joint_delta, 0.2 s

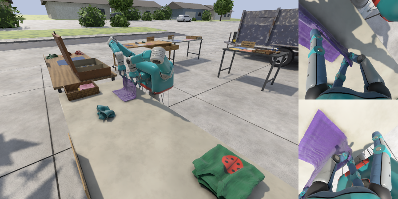R joints 132 55 -99 123 -49 70 81, 310 -111 143, -11 1 -99, -99 1 11, 0, tips 0 -8 126, 75 0 122, 0 4 127, -76 0 122. L joints 130 58 -98 125 -51 72 -100, 310 129 143, -12 0 -99, -99 1 12, 0, tips 0 8 125, 83 0 119, 0 -4 127, -76 0 122. Torso joints 299. Base. Camera 892 1174 640, -50 -72 -49, -82 58 -1

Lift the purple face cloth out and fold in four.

R473494498470513513469500t500523486i500500500m500468479r500500500 L476490495466512516469500t500478486i502500498m500532479r500500500 B500500500
